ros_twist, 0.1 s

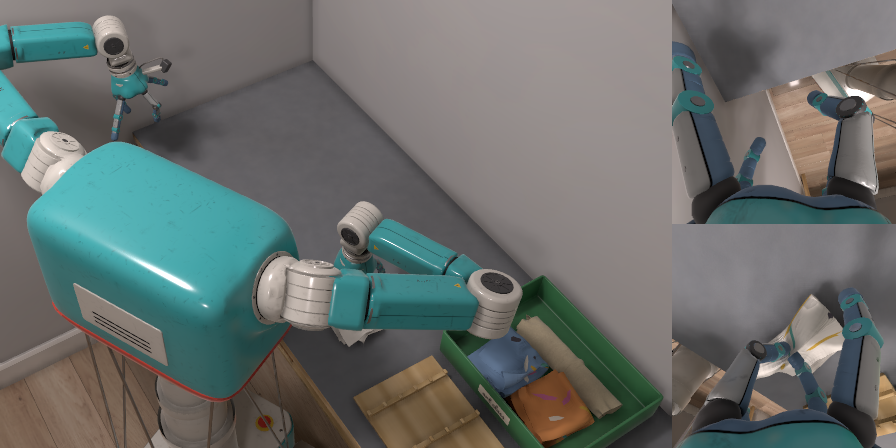R 287 -227 65, 2 6 -100, -43 -90 -6, 1, tips 0 0 120, 75 0 122, 0 14 120, -76 0 122. L 386 388 182, 8 -13 -99, 4 -99 13, 69, tips 0 41 123, 97 0 108, 0 -42 123, -96 0 109. Base. Camera -641 -709 1484, 57 32 -76, 51 -86 2

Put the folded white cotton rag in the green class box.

right_twist: {linear: {x: -0.003, y: -0.008, z: 0.015}, angular: {x: 0.05, y: -0.05, z: -0.01}}
right_gripper: {position: 0.000}
right_thumb: {thumb_x: 0.000, thumb_y: 0.000, thumb_z: 0.000}
right_index: {index_x: 0.000, index_y: 0.000, index_z: 0.000}
right_middle: {middle_x: 0.000, middle_y: 0.000, middle_z: 0.000}
right_ring: {ring_x: 0.000, ring_y: 0.000, ring_z: 0.000}
left_twist: {linear: {x: 0.000, y: 0.000, z: 0.000}, angular: {x: 0.00, y: 0.00, z: 0.00}}
left_gripper: {position: 0.070}
left_thumb: {thumb_x: 0.000, thumb_y: 0.000, thumb_z: 0.000}
left_index: {index_x: 0.000, index_y: 0.000, index_z: 0.000}
left_middle: {middle_x: 0.000, middle_y: 0.000, middle_z: 0.000}
left_ring: {ring_x: 0.000, ring_y: 0.000, ring_z: 0.000}
cmd_vel: {linear: {x: 0.000, y: 0.000}, angular: {z: 0.00}}
